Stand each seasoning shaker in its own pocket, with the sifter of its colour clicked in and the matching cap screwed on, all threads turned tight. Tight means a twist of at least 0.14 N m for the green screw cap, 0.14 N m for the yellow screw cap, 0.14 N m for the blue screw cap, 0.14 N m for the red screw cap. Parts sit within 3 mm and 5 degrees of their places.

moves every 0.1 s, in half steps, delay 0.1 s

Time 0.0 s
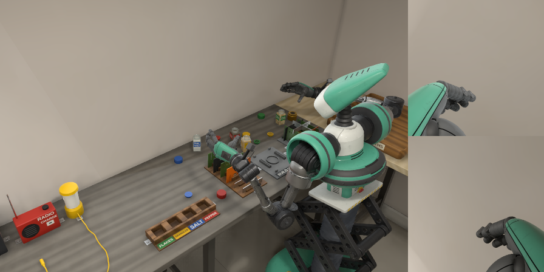C534 R612715678424509436438462568096t515488623i521606624m504606625r487607622l472604602e737723654 L517703561507498600598519493096t515512623i521394624m504394625r487393622l472396602e577784524

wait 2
Li501500500r500511501l500502501
Li502500500m501500500r500542494l502524507
Li502500500m502500500r502563467l506554496
Lr503550448l507561468
Ll505538455
Ll501510466
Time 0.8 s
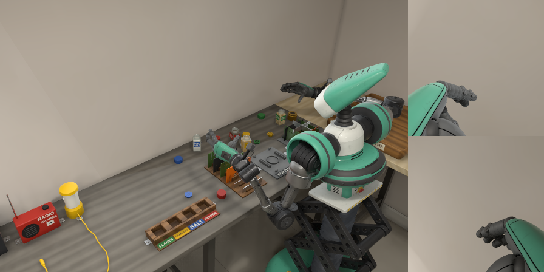C534 R612715678424509436438462568096t515488623i521606624m504606625r487607622l472604602e737723654 L517703561507498600598519493096t515512623i523394624m506394625r490460580l478459586e577784524

Ll500499484
Lr500500498l500498495
Lr500499496l501500497
Ri501500500r500489501l500498501 Lr500499496
Ri502500500m501500500r500458494l502476507 Lr500500498l500500499
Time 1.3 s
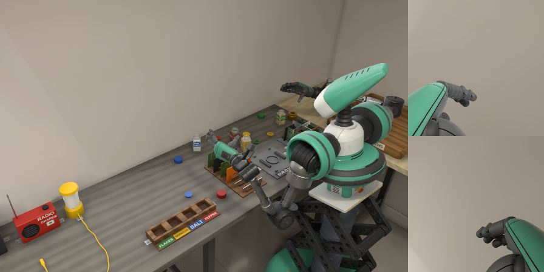C534 R612715678424509436438462568096t515488623i521606624m504606625r487607622l472604602e737723654 L517703561507498600598519493096t515512623i523394624m506394625r490460569l479461561e577784524

Ri502500500m502500500r502437467l506446496 Lr500500499
Rm502500500r503450448l507440468
Rl505462455
Rl501489465
Rl500500486
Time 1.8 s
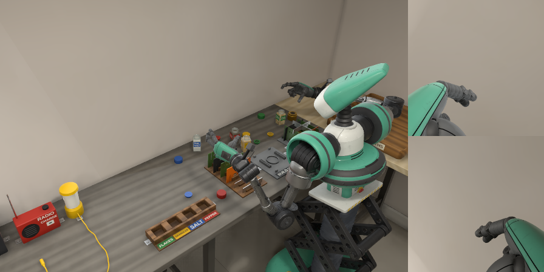C534 R612715678424509436438462568096t515488623i523606624m506606625r490539575l479538576e737723654 L517703561507498600598519493096t515512623i523394624m506394625r490460566l479461560e577784524

Rr500501495l500501494
R501492498 L501494498e503494495
R501478498e501482498 L502478497e508480484
R502458497502500501500e500468496 L502460497502500501500e512462477
R502446497e500460496 L502448497e510450473
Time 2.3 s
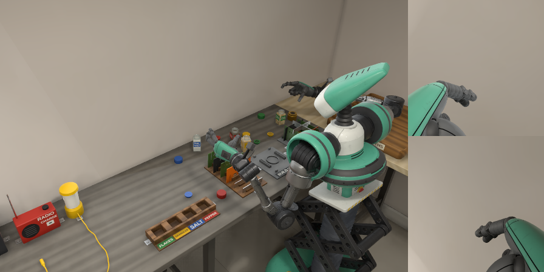C534 R612712678424509436438462568096t515488623i523606624m506606625r490540566l479539560e737720653 L517700561507498600598519493096t515512623i523394624m506394625r490460566l479461560e578780521

R502444497e500458496 L501444498e507446474
R500450500e498460496 L500450500e508448479
R499454502e498460496 L499454502e509450485
R498458503e497460498 L499460502e511452486
R499462502e497462498 L499460502e512454484
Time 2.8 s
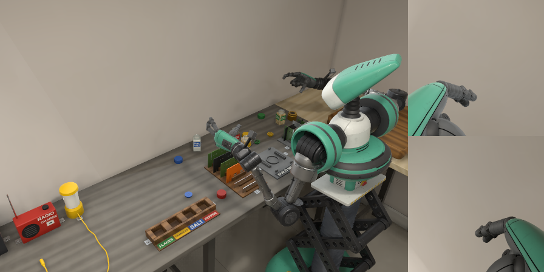C534 R612698678424509436438461568096t515488623i523606624m506606625r490540566l479539560e736709652 L517687560507497600598519493096t515512623i523394624m506394625r490460566l479461560e580766516

R499472502e498464496 L499470502498500499500e517456487
R499486502498500499500e497474498 L499484502e521468489
R499498502
L499502502
hold
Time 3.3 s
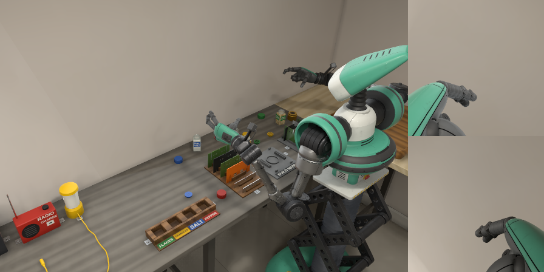C534 R612694678424509436437462568096t515488623i523606624m506606625r490540566l479539560e736704652 L517682561507498600598519493096t515512623i523394624m506394625r490460566l479461560e583760513

hold
hold
B498503500
B493509501
B487518502
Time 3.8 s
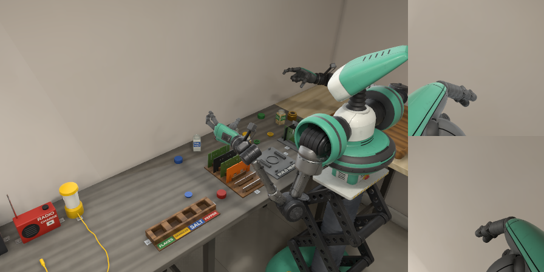C534 R612694678424509436437462568096t515488623i523606624m506606625r490540566l479539560e736704652 L517682561507498600598518493096t515512623i523394624m506394625r490460566l479461560e583760513

B482526503
B477533503
B474537504
B473539504
B474538504
